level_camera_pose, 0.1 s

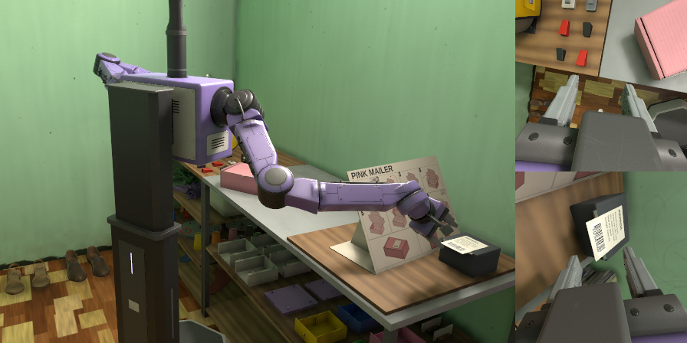R 537 508 1119, 69 62 37, 55 -78 29, 58. L -220 423 1909, 27 85 45, 46 30 -83, 59. Base. Camera 649, 1 30 95, 100 -4 0
R634627530569562537555422529058 L445606727527585545546530417059 B500500500

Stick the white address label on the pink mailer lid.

R639633532569562537555422529058 L445606727527585546546530417059
